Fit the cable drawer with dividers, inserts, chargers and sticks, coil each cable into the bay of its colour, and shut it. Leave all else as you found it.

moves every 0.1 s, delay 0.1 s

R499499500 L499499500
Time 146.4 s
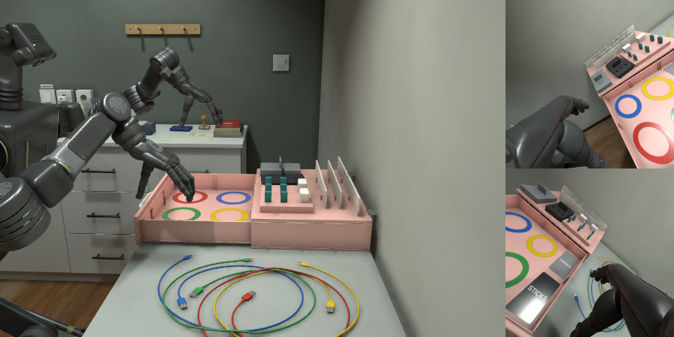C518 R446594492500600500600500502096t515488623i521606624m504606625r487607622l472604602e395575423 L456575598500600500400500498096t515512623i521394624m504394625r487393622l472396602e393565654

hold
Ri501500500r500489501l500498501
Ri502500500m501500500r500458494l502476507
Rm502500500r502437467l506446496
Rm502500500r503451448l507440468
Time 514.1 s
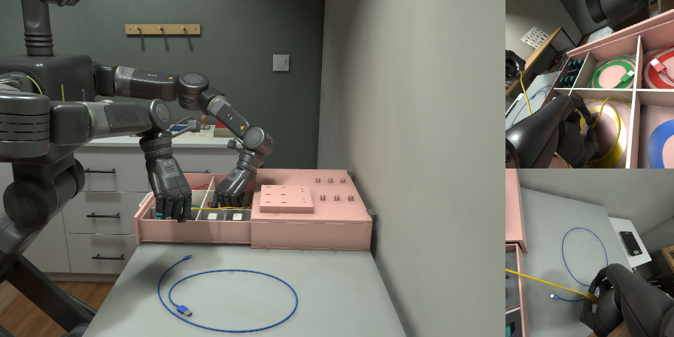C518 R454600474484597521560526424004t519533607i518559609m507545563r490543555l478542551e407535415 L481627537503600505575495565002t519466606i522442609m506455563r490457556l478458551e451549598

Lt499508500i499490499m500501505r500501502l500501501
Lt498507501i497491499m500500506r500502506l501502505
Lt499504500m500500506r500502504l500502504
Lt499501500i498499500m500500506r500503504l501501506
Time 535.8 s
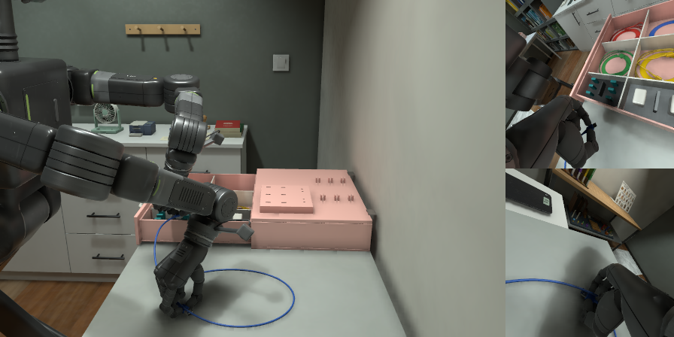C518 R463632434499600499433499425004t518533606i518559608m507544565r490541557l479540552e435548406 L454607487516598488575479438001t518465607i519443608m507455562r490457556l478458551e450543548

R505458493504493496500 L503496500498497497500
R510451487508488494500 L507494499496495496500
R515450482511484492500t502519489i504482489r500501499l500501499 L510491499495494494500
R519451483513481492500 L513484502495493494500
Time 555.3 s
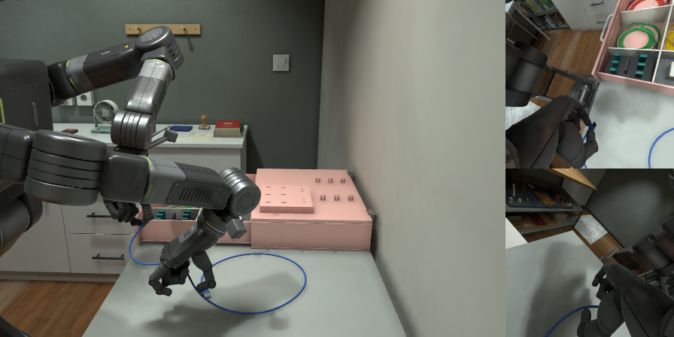C518 R465622432500600500402500479028t516517607i516577607m507544575r490540566l479539559e432547399 L438604469532591474571459443001t518465606i519443608m507455562r490457556l478458551e440515532

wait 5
Rm499497503r500499505l501499504
Rm499503508r499501507l500501506
Rm499503508r498501508l498500506
Rm499503508r498502508l498501507
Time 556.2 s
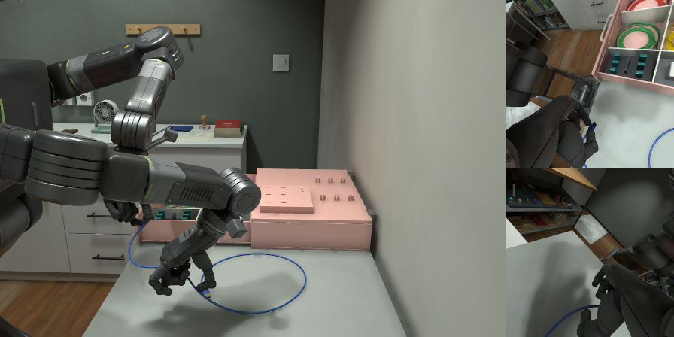C518 R465622432500600500402500479029t516517607i516577607m506545582r489540573l478539565e432547399 L438604469532591474571459443001t518465606i519443608m507455562r490457556l478458551e440515531

Rm499504508r499503508l499502507
Rm500505508r500504508l499502507
Rm500505508r500504508l499503507
Rm500506508r500505508l499504506
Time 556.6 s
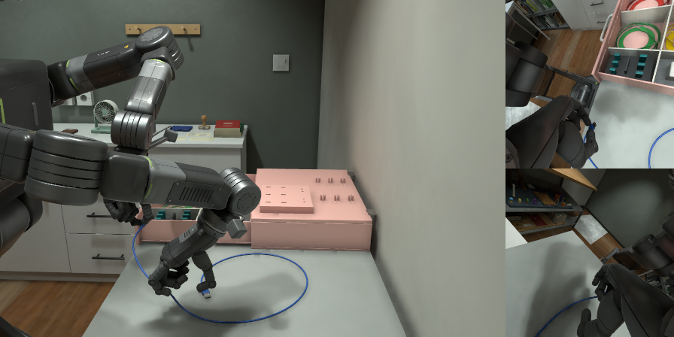C518 R465622432500600500402500479031t516517607i516578607m505548590r488544583l477541573e432547399 L438604469532591474571459443001t518465606i519443608m507455562r490457556l478458551e440515531

Rm500507507r500505507l500504506
Rm500507507r500506507l500505506
Rm500508507r500507507l500505506
Rm500508507r500507507l500506506
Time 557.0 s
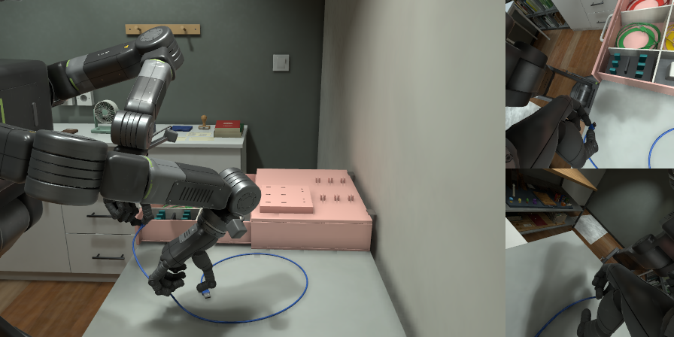C518 R465622432500600500402500479035t516517607i517578607m505555599r488550593l477547581e432547399 L438604469532591474571459443001t518465606i519443608m507455562r490457556l478458551e440515531

Rm500509506r500508506l500506505
R500498505500499500500t501505500i500495500m501486475r501487477l502490481
R502498510500498500500t501511500i500489500m501483470r502484468l503488474
R505497519500497500500t501508500i500494500
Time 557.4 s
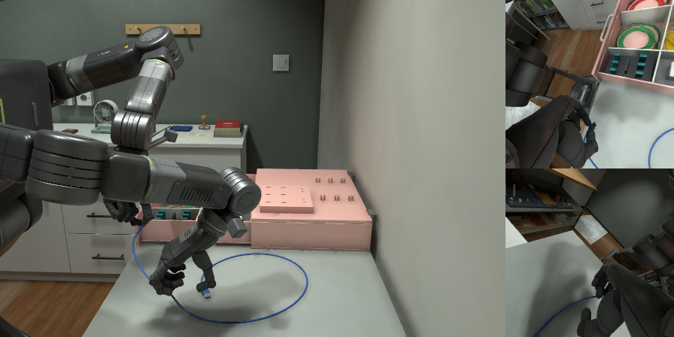C518 R465621433500600500402500478027t516520607i517575607m505550589r489546584l477543574e432547399 L438604468532591474571459443001t518465606i519443608m507455562r490457556l478458551e440515531

R508497528500495500500t500503499i500497499
R509496535500493500500t500498499i500498500
R510496538500492500500t501500500i500496501
R509496533500493499500t500502500
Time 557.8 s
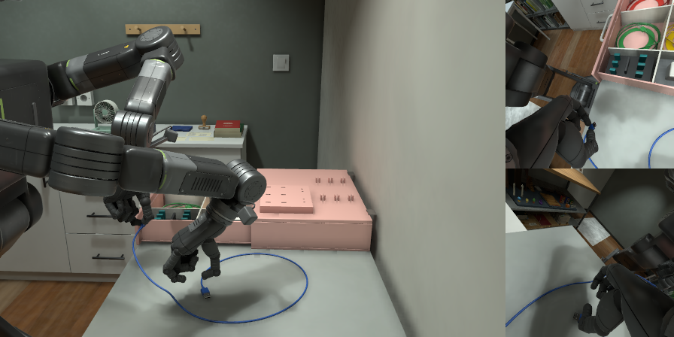C518 R469621444499600500404499471017t517525606i517569607m506544574r490541567l479539560e435548409 L438604469532591474571459443001t518465606i519443608m507455562r490457556l478458551e440515532

R506497525500495499500t500503500
R503497514t500505498i501493497m500500499r500500498l500500499
R501498507t500501500i500499499m501500500r500500499
Rt500502500i500497499
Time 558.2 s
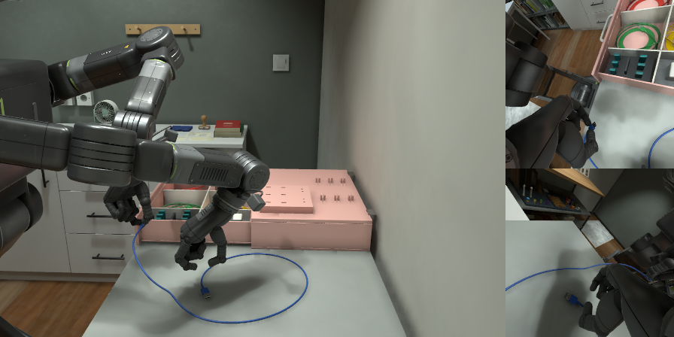C518 R471620452500600500406500466010t517529605i518563607m506543573r490540566l479539559e437549420 L438604469532591474571459443001t518465606i519443608m507455562r490457556l478458551e440515531

Rt500499501i499502501m500500501r500500501
Ri500502501
R499500500
R499504498500499500500
R500510496500497501500
